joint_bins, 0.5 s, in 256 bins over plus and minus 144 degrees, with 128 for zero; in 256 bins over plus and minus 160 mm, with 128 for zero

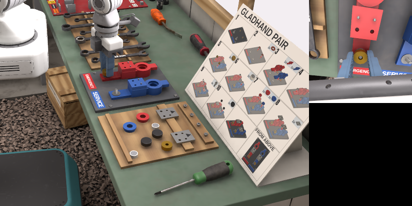R joints 40 18 135 0 27 120, 342 -232 41, 0 0 -100, 35 -94 0, 25. Torso joints 500. Base. Camera 193 -1447 775, 20 80 -57, 98 -20 5

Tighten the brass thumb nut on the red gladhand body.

128 128 128 128 128 140 94 128 128 128 128
